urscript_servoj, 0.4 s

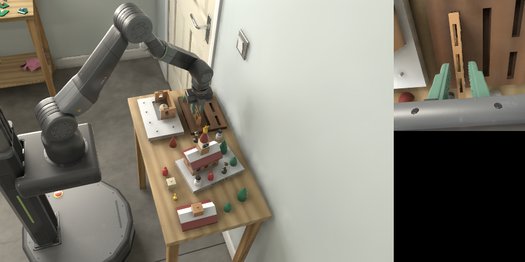R joints -16 54 75 0 52 -74, 624 90 78, -1 0 -100, 100 -1 -1, 25. Torso joints 471. Base. Camera 210 -938 1273, 24 59 -77, 95 -30 7
servoj([-0.2716, 0.9375, 1.3060, 0.0035, 0.9040, -1.2939])
rq_move(197)
set_torso([0.471])
set_base([0.000, 0.000, 0.0000])

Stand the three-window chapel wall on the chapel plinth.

servoj([-0.2738, 0.9510, 1.3168, -0.0035, 0.8737, -1.2873])
rq_move(239)
set_base([0.000, 0.000, -0.0004])
